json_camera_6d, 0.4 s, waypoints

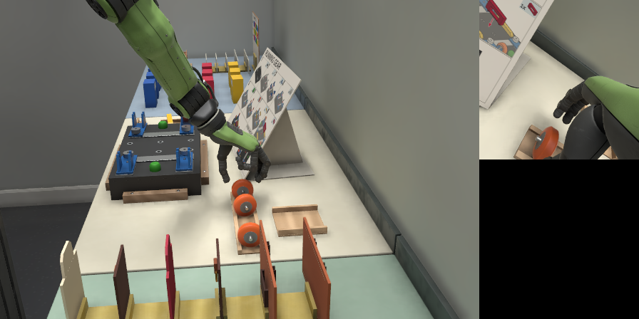R 6 38 1187, 4 92 40, 100 -6 5, 56, tips 15 12 124, 24 82 126, 7 83 125, -10 40 66. Base. Camera 566, -3 -92 -39
{"arm": {"position": [0.006, 0.038, 1.187], "rotation": [-0.068, -0.392, 0.917, 0.997, -0.062, 0.047], "gripper": 0.056, "thumb": [0.015, 0.012, 0.124], "index": [0.024, 0.082, 0.126], "middle": [0.007, 0.083, 0.125], "ring": [-0.010, 0.040, 0.066]}, "base": [0.000, 0.000, 0.000]}

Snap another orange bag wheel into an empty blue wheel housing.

{"arm": {"position": [0.006, 0.055, 1.196], "rotation": [-0.068, -0.391, 0.918, 0.997, -0.059, 0.048], "gripper": 0.056, "thumb": [0.015, 0.012, 0.124], "index": [0.024, 0.083, 0.126], "middle": [0.007, 0.083, 0.125], "ring": [-0.010, 0.040, 0.065]}, "base": [0.000, 0.000, 0.000]}
